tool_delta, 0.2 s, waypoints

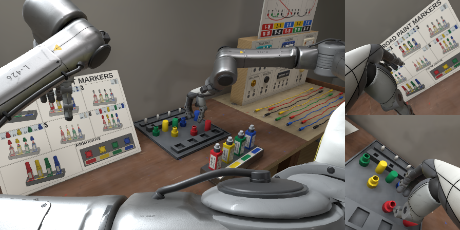R 102 447 896, 0 100 0, -60 0 80, 28, tips 15 29 134, 26 73 135, 7 73 135, -11 43 71. L -250 256 557, 0 100 0, 61 0 -79, 104, tips 9 10 133, 25 -112 135, 7 -113 135, -11 -113 131. Base. Camera 530, 1 44 90, 100 -3 0

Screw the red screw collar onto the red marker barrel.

R501500512500500500497t500504500i499498499m500498499r500500500 L500500500 B500501500
